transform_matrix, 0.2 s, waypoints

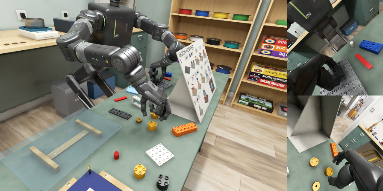R 641 -467 820, 1 0 -100, 94 35 0, 46, tips 15 16 124, 24 77 126, 6 77 126, -10 40 66, -21 39 59. L 463 -105 790, 0 0 -100, 100 -10 0, 27, tips 15 -28 124, 23 -70 125, 6 -69 125, -10 -41 63, -21 -40 56. Base. Camera 855 -919 1173, -44 76 -49, 84 54 8
right matrix: -0.354 0.935 0.005 0.641 0.935 0.354 -0.001 -0.467 -0.003 0.004 -1.000 0.820; gripper: 0.046; thumb: 0.015 0.016 0.124; index: 0.024 0.077 0.126; middle: 0.006 0.077 0.126; ring: -0.010 0.040 0.066; little: -0.021 0.039 0.059
left matrix: 0.098 0.995 -0.004 0.463 0.995 -0.098 -0.001 -0.105 -0.001 -0.004 -1.000 0.790; gripper: 0.027; thumb: 0.015 -0.028 0.124; index: 0.023 -0.070 0.125; middle: 0.006 -0.069 0.125; ring: -0.010 -0.041 0.063; little: -0.021 -0.040 0.056
base: 0.000 0.000 0.000

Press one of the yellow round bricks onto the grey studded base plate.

right matrix: -0.354 0.935 0.005 0.641 0.935 0.354 -0.001 -0.467 -0.003 0.005 -1.000 0.820; ring: -0.010 0.040 0.065
left matrix: 0.097 0.995 -0.004 0.462 0.995 -0.097 -0.001 -0.104 -0.001 -0.004 -1.000 0.791; gripper: 0.012; thumb: 0.017 -0.042 0.120; index: 0.023 -0.062 0.123; middle: 0.006 -0.061 0.122; ring: -0.010 -0.041 0.061; little: -0.020 -0.040 0.055
